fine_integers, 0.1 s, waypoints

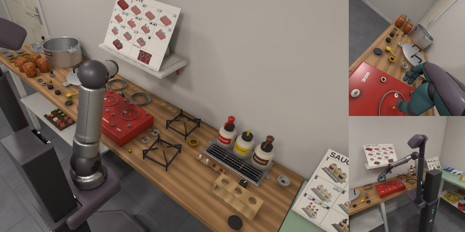R 420 380 165, 6 11 -99, 14 98 12, 44, tips 15 17 124, 24 76 126, 7 76 125, -10 40 66, -21 39 60. Base. Camera -203 -621 942, 60 46 -65, 64 -77 5
41979,37953,16456,2246,30762,1747,4421,1473,1696,12406,2366,7598,12559,658,7635,12541,-977,3994,6569,-2140,3912,5978,0,0,0

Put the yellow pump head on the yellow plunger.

39122,45925,14933,-373,31172,889,4361,1487,1705,12408,2364,7517,12559,653,7681,12531,-985,4044,6563,-2107,3900,5895,-2,32,0
